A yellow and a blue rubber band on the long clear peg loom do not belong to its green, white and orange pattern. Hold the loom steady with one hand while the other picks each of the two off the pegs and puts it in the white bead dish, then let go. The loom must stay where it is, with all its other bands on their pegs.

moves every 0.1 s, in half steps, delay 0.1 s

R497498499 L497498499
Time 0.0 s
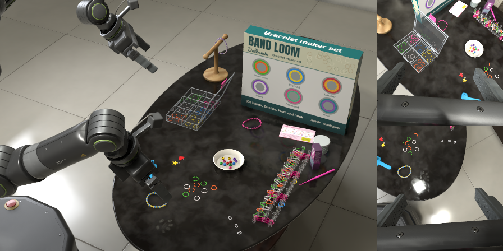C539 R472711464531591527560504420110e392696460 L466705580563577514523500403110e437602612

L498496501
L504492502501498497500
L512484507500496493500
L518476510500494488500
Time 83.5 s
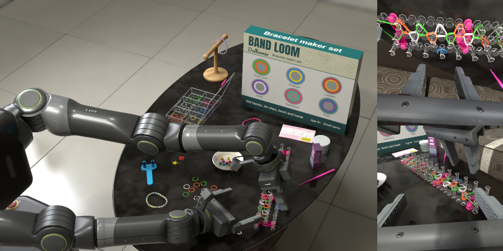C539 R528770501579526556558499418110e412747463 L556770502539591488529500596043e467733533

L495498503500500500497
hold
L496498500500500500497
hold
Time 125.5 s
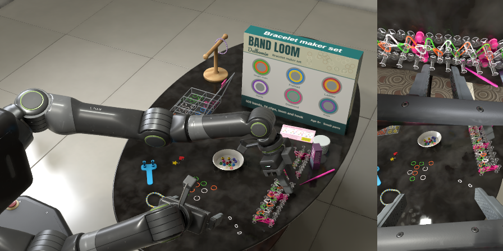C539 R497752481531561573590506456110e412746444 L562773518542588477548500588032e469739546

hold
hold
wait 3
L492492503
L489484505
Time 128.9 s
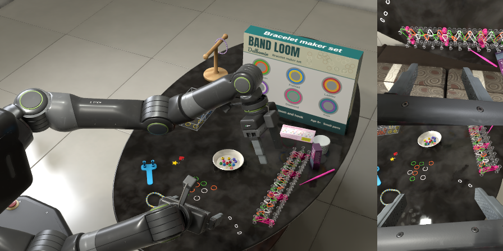C539 R497752481531561573590506456110e412746444 L546744519531590469557509581070e470733553

done
